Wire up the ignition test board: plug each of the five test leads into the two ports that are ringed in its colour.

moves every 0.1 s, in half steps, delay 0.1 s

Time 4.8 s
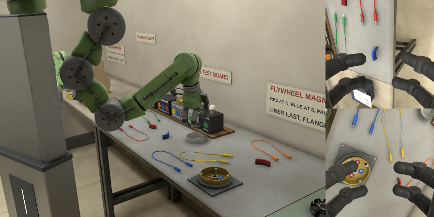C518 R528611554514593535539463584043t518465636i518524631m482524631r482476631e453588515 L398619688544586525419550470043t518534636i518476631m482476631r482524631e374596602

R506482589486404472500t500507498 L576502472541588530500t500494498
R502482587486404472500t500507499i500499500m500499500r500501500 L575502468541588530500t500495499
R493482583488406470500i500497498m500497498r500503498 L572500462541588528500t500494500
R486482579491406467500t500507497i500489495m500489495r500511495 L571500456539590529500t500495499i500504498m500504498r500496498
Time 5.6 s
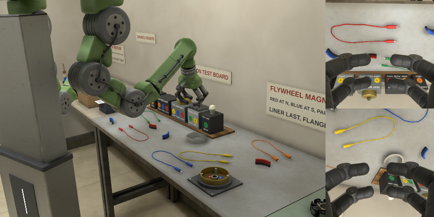C518 R525604590511594532412494547023t518479630i518518630m482518630r482482630e466581525 L430620673537590524456494590025t518521630i518480630m482480630r482520630e383598593

R465484555498408453500 L566500443534590527500i500499500m500499500r500501500
R461484549500410451500 L566502443532592528500
R460486543501416449500 L560502446531586528500
R461486539501422449500 L556502447528582527500
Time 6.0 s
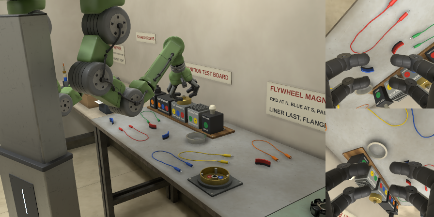C518 R518601603518590539406528481025t518479631i518521631m482521631r482479631e464581526 L444621661534591524524467591026t518521630i518479631m482479631r482521631e385598588

R463488530500432453500 L549500451525572521500
R467488525501440455500 L543500454520564518500
R472492520500448461500 L536500460518556517500
R475492516499458467500 L529500465515546513500
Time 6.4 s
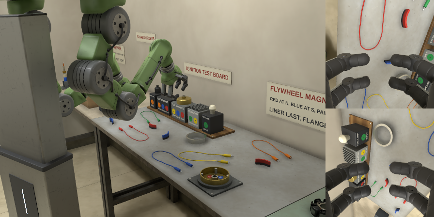C518 R511598611526582551443555439025t518479631i518521631m482521631r482479631e459583521 L455621651531592524573461556026t518521630i518479631m482479631r482521631e387598586

R478494513499468474500 L522502471510536510500
R484494510499474478500 L516500478508528509500e508504498
R489496504501482485500e494498489 L509498486505518505500e506504499
R492496502500490492500 L504498491503510503500e504502499
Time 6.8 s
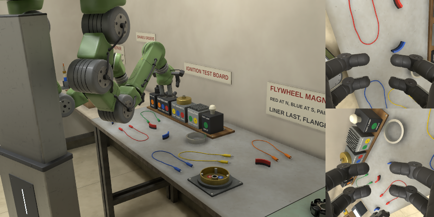C518 R506597614529577557474563427025t518479631i518521631m482521631r482479631e457585518 L461622644529593524589464529026t518521630i518479631m482479631r482521631e389598585

R496496499501496496500 L501498496e502498500
R498500498 Le502500500
hold
hold
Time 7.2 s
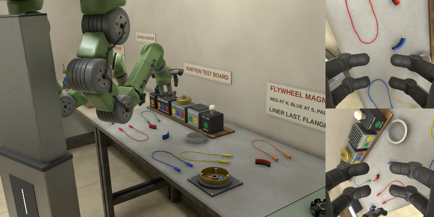C518 R506596614529576558480564426025t518479631i518521631m482521631r482479631e456584517 L461622643529593524591466525026t518521630i518479631m482479631r482521631e389598585

hold
hold
R498498498
R497496497 L497498497
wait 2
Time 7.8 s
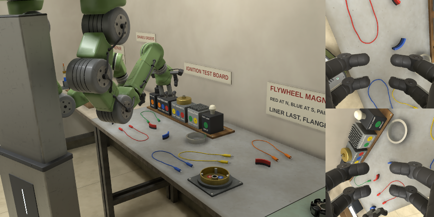C518 R506596614529576558480565426025t518479631i518521631m482521631r482479631e456584517 L461622643529593524590466525026t518521630i518479631m482479631r482521631e389598585

hold
B502502500
B509506499
B518513499
B528521498
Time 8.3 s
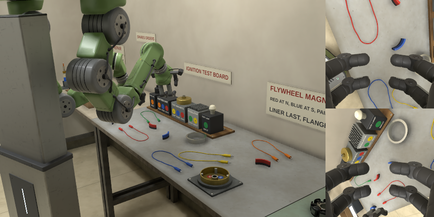C518 R506596615529576559480565427025t518479631i518521631m482521631r482479631e456584518 L461621644529593524591465525026t518521630i518479631m482479631r482521631e389598587

B536527498
B544532498
B549536498
B552538497
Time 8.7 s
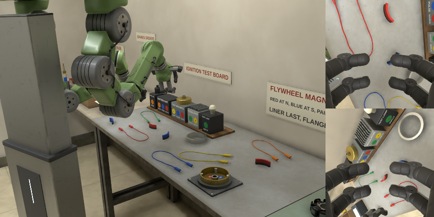C518 R506596633530576558480565427025t518479631i518521631m482521631r482479631e456584536 L462621662529593524591465524026t518521630i518479631m482479631r482521631e390598605

R500500498 B554539496
B553538496
B551537497
B546534498
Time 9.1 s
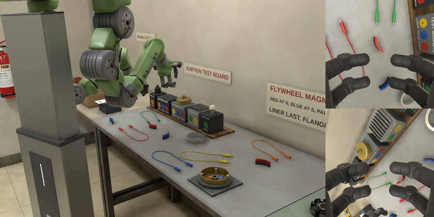C518 R507596658530576558479564427025t518479631i518521631m482521631r482479631e456584564 L463622687529593523591466524026t518521630i518479631m482479631r482521631e391598634

B541531498
B534525498
B526519498
B516511499
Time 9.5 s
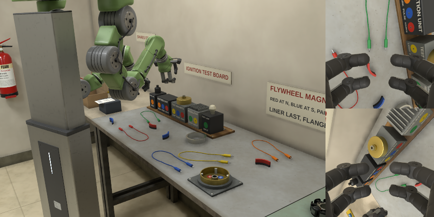C518 R508596683531576557478564427025t518479631i518521631m482521631r482479631e456584586 L464622713529593523591466523026t518521630i518479631m482479631r482521631e391598656

B506505500
hold
hold
hold
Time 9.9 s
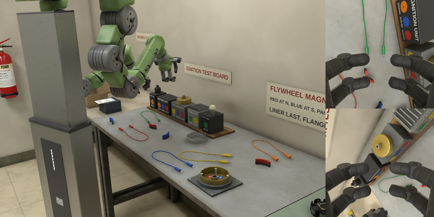C518 R508596688531576558478564427025t518479631i518521631m482521631r482479631e456584590 L465622718529593523591466523026t518521630i518479631m482479631r482521631e391598661

hold
hold
hold
hold
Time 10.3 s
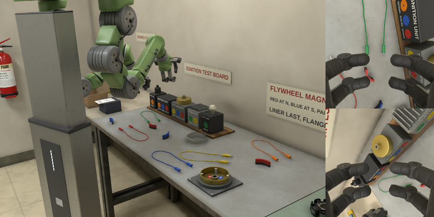C518 R508596687531576558478565427025t518479631i518521631m482521631r482479631e456584591 L465622717529593523591466523026t518521630i518479631m482479631r482521631e391598661

hold
hold
hold
R500506500e500508502 L500506500e502506502
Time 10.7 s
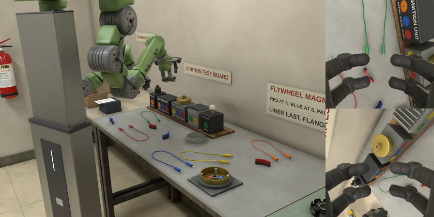C518 R508596687531576558478565427025t518479631i518521631m482521631r482479631e456584591 L465622717529593523591466523026t518521630i518479631m482479631r482521631e391598661

R500520500e500520502 L500520502e502520502
R498534500e500534500 L498534500e500534500
R498542498e500542500 L498542498e498542498
R498550498e499546496 L497550497e497544497
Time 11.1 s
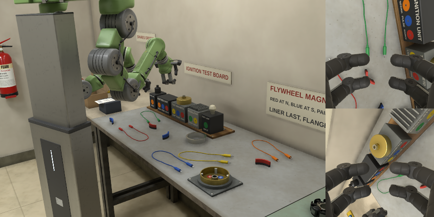C518 R508601687531576558478564427025t518479631i518521631m482521631r482479631e456588591 L465626718529593523591466523026t518521630i518479631m482479631r482521631e391602661

R500550498e500546498 L499550496e498544498
R500544498e500544500 L500546498e500544500
R500540498e500542502 L498540500e502544502
R498544498e500544500 L498542500e500544500
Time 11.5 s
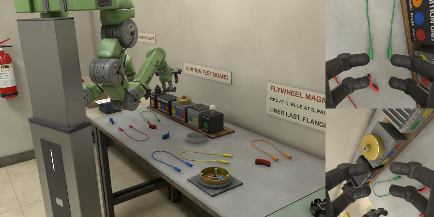C518 R508610687531576558478565427025t518479631i518521631m482521631r482479631e456598590 L465635717529593523591466523026t518521630i518479631m482479631r482521631e391611661

R498542498e500544500 L498542498e500544500
R498540498e500544502 L500542498e500544500
R498542498e500544500 L500542498e500544500
R500542498e500544500 L500542498e500544500
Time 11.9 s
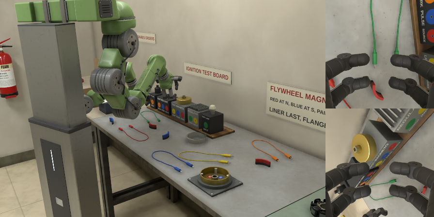C518 R508621687531576558478565427025t518479631i518521631m482521631r482479631e456607590 L465646717529593523591466523026t518521630i518479631m482479631r482521631e391621661

R500542498e500544502 L498542498e500544500
R500536498e503542503 L498536500e502542502
R498524498e503534505 L498524500e505536505
R498510500 L500510498
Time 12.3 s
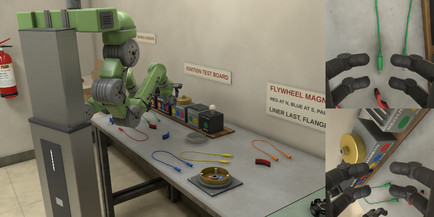C518 R508630687531576558478564427025t518479631i518521631m482521631r482479631e456616591 L465655717529593523591466523026t518521630i518479631m482479631r482521631e391630661

hold
hold
L498500498
hold
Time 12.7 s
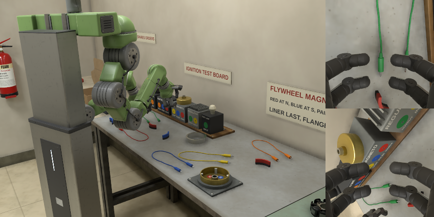C518 R508631687531576558478565427025t518479631i518521631m482521631r482479631e456619591 L465656717529593523591466523026t518521630i518479631m482479631r482521631e391632661

hold
L502502502495500505500
L507508505488500513500
L514516509482500522500
L517522513478500529500
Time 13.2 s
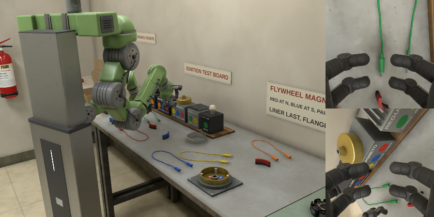C518 R508631687531576558478565427025t518479631i518521631m482521631r482479631e456619591 L465657718525595519592470524026t518521630i518479631m482479631r482521631e394631663

L519524512478500529500
L517524511479500527500
L509524506486500519500
R497498497 L502524502492500510500
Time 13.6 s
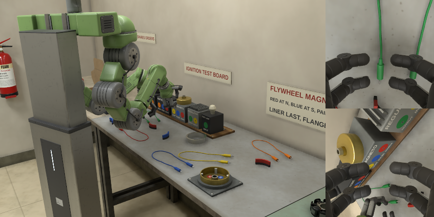C518 R508631688531576558478565427025t518479631i518521631m482521631r482479631e456619591 L469663720504600503596495527026t518521630i518479631m482479631r482521631e407624673

L500518500
L498512500
hold
hold
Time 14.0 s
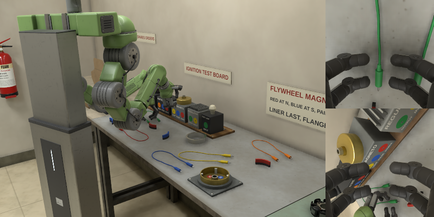C518 R508631687531576558478565427025t518479631i518521631m482521631r482479631e456619591 L469667720500600500596500527026t518521630i518479631m482479631r482521631e410623675

hold
L500500498
hold
L500502498
L498506498
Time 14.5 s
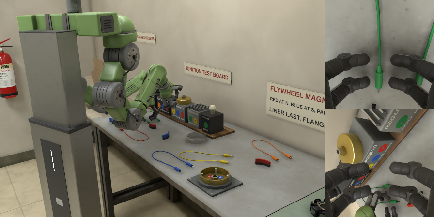C518 R508631687531576558478565427025t518479631i518521631m482521631r482479631e456619591 L469667720500600500596500527026t518521630i518479631m482479631r482521631e410624675

L498508498
L498510498
L500510500
L500510500
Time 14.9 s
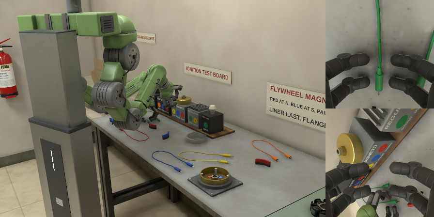C518 R508631687531576558478565427025t518479631i518521631m482521631r482479631e456619591 L469669720500600500596500527026t518521630i518479631m482479631r482521631e409624675

L498510498
L496512499
L498498498
Lt500500501i500500501m500500501r500500501
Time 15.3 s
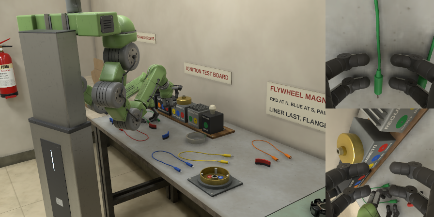C518 R508631687531576558478565427025t518479631i518521631m482521631r482479631e456619591 L469670720500600500596499527026t518521630i518479630m482479630r482521630e409624675

hold
hold
hold
hold
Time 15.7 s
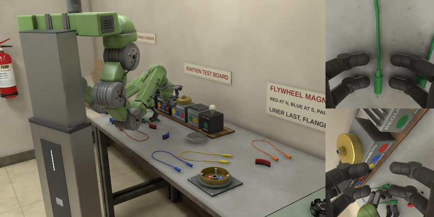C518 R508631687531576558478565427025t518479631i518521631m482521631r482479631e456619591 L469670720500600500596500527026t518521631i518479631m482479631r482521631e409624675

Lt500496500i500504500m500504500r500495500
Lt500495500i500505500m500505500
Li500505500m500505500r500495500
L498500498t500497500i500505500m500505500r500495500
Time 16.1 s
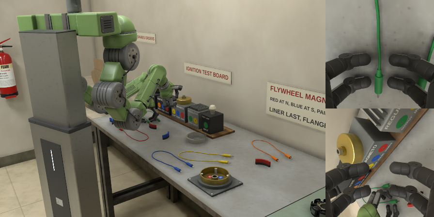C518 R508631687531576558478565427025t518479631i518521631m482521631r482479631e456619591 L469670720500600500596500527020t518518631i518482631m482482631r482518631e409624675

Lt500498500i500505500m500505500r500495500
Lt500497500i500505500m500505500r500495500
Lt500497500i500505500m500505500r500495500
Lt500496500i500505500m500500499r500500499
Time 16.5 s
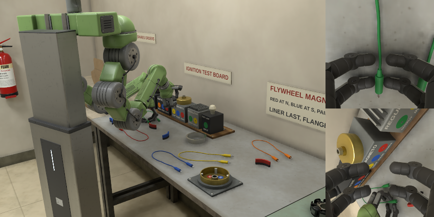C518 R508631687531576558478565427025t518479631i518521631m482521631r482479631e456619591 L469670720500600500596500527011t518514631i518487631m482487631r482513631e409624675

Lt500496500i500505500m500499500r500501500
Lt500496500i500505500
Lt500496500i500505500
Lt500496500i500505500
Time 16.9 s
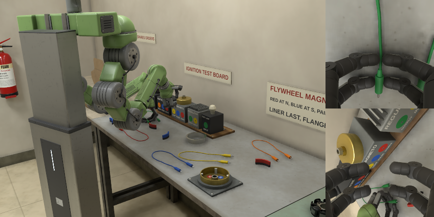C518 R508631687531576558478565427025t518479631i518521631m482521631r482479631e456619591 L469670720500600500596500527001t518510631i518493631m482486631r482513631e409624675

Lt500495500i500506500
Lt500498498i500505497m500504498r500496498
Lt500487490i500521484m500521487r500479487
Lt500477480i500532468m500532473r500468473
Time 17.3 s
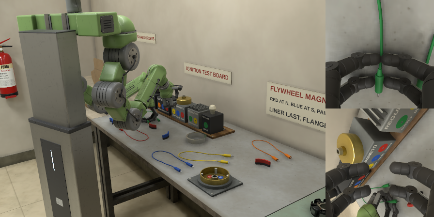C518 R508631687531576558478565427025t518479631i518521631m482521631r482479631e456619591 L469670720500600500596500527000t518508632i518494632m482487631r482513631e409624675

L498496500t500474476i500534462m500535466r500465466
R498498498500498498500 L498488500
R498498498496492493500 L498476498t500477479i500534464m500535468r500465468
R498498498493482485500 L500456498
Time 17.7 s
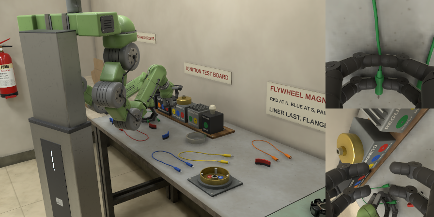C518 R508631687531576558479564427025t518479631i518521631m482521631r482479631e456619591 L469669721500600500596500527000t518505629i518497629m482490629r482510629e409624675

R495502503488470480500 L495440507503502497500
R487512515480458474500 L485434526508502490500t500476478
R474526532473448471500 L473440549514500481500
R458540554469440470500 L462454571522500471500
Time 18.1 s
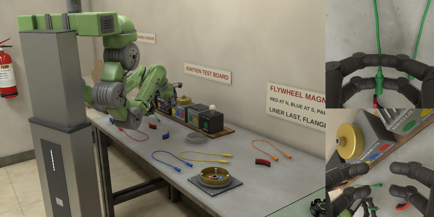C518 R507632689529577557504558419025t518479631i518521631m482521631r482479631e457618592 L468658723503600503596496526000t519505629i518496629m482490629r482510629e409622676

R449550566465432471500 L455468587527500466500
R444554571466428473500 L450476592529500463500
R444554573468426476500 L455478585529500465500
R444556573471424478500 L460482572526498470500
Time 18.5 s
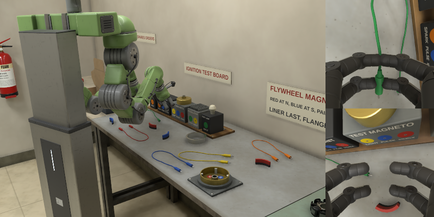C518 R497643702521585549554531422025t518479631i518521631m482521631r482479631e460616603 L460650741527594520592468523000t519505629i518496629m482490629r482510629e399627676

R447552568473422479500 L471486555520498477500
R455544557477422478500 L484492530512500487500
R466532542483422477500 L494496509505500495500
R482518520489426476500
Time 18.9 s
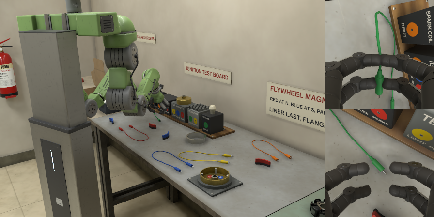C518 R486654716511592539592506461025t518479631i518521631m482521631r482479631e462612618 L454647754542584533585451518000t519505629i518496629m482490629r482510629e392630674

R493506506493432477500
R498500500496444480500
R500498498499458484500
R502498498499472488500
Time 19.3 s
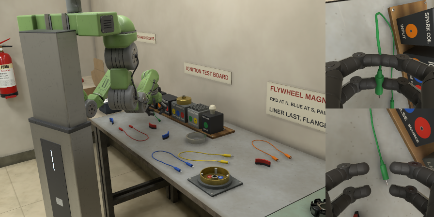C518 R483657720508593536599490505025t518479631i518521631m482521631r482479631e463611622 L454647754543584534585450518000t519505629i518496629m482490629r482510629e392630674

R502498498499484494500
hold
hold
hold
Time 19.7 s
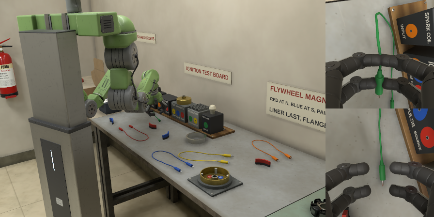C518 R483657719508593537596483523025t518479631i518521631m482521631r482479631e463610622 L454647754543584534585450518000t519505629i518496629m482490629r482510629e392630674

hold
hold
L501498496
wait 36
R501504504492500500500
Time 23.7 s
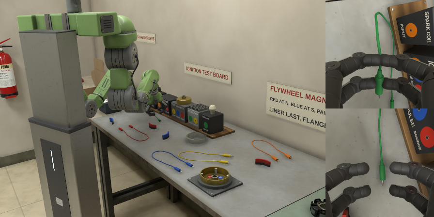C518 R483657719507593537596483523025t518479631i518521631m482521631r482479631e463610622 L454647754543584534585450518000t519505629i518496630m482490629r482510629e392630674

R502512510482500502500
R506520517471498506500
R507528521465498507500 L500500500
R507532521463500508500
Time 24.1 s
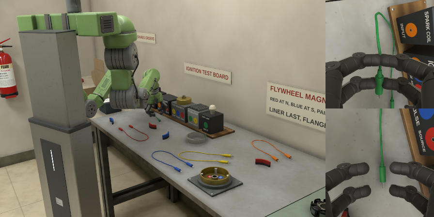C518 R484660721505597525596488525025t518479631i518521631m482521631r482479631e465606631 L454647754543584534585450518000t519505629i518496630m482490629r482510629e392630674

R506532517467500507500 Li500535463
R504528509478500505500
R501526504490500502500
R500522498
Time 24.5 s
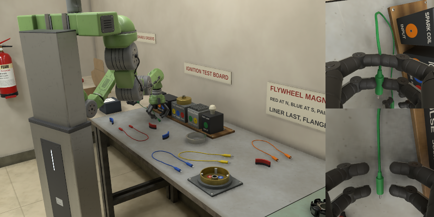C518 R485667725500600501596499527025t518479631i518521631m482521631r482479631e469597649 L454647754543584534585450518000t519505629i518496630m482490629r482510629e392630674

R500512498
R502506498
hold
hold
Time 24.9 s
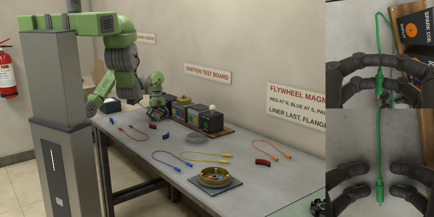C518 R485670725500600500596500527025t518479631i518521631m482521631r482479631e469597650 L454647754543584534585450518000t519505629i518496630m482490629r482510629e392630674

hold
Rt500499500
hold
Rt500502500i500499500m500499500r500502500
Rt500505500i500495500m500495500r500505500
hold
Rt500504500i500495500m500495500r500505500
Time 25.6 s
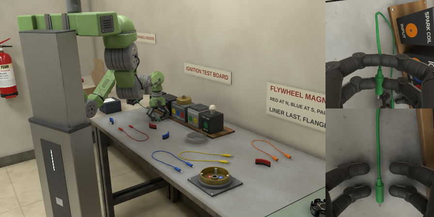C518 R485670725500600500596500527024t518480630i518520630m482520630r482480630e469597650 L454647754543584534585450518000t519505629i518496630m482490629r482510629e392630674

Ri500495500m500495500r500505500
Rt500502500i500495500m500495500r500505500
Rt500503500i500495500m500495500r500504500
Rt500503500i500495500m500500501r500500501
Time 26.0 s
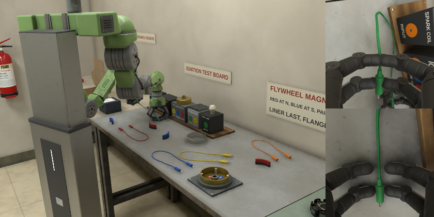C518 R485670725500600500596500527012t518485630i518513630m482513630r482487630e469597650 L454647754543584534585450518000t519505629i518496630m482490629r482510629e392630674

Rt500504500i500495500m500501500r500499500
Rt500504500i500495500
Rt500504500i500495500
Rt500504500i500495500
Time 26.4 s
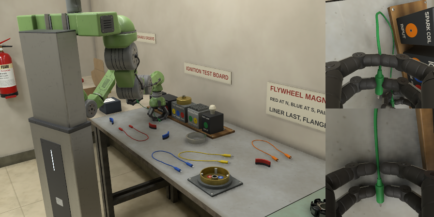C518 R485670725500600500596500527002t518490630i518507630m482513630r482487630e469597650 L454647754543584534585450518000t519505629i518496630m482490629r482510629e392630674

Rt500504500i500495500
Rt500504500i500495500
Rt500508494i500487491m500488493r500512493
Rt500518486i500473477m500473481r500527481
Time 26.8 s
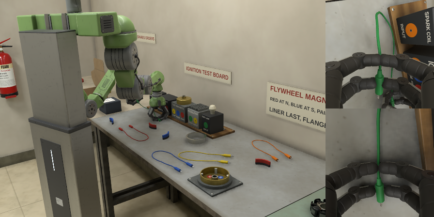C518 R485670725500600500596500527000t518491631i518506631m482513630r482486630e469597650 L454647754543584534585450518000t519505629i518496630m482490629r482510629e392630674

Rt500525476i500465461m500465468r500535468
R499496496t500524478m500466468
R497488497i500466464m500466469r500534469
R500474498 L499496494500498498500
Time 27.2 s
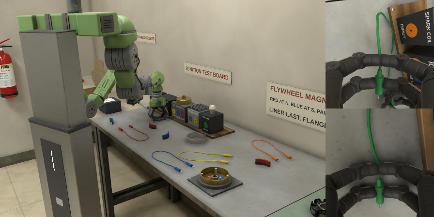C518 R485670725500600500596500527000t518495628i518504629m482510628r482489628e469597650 L454647754543584534585450518000t519505629i518496630m482490629r482510629e392630674

R500462498 L498494492500494498500
R501454496500504498500 L498490490497488497500
R500454492502508498500 L499488488495484495500
R501462487503518497500 L499484484492478493500
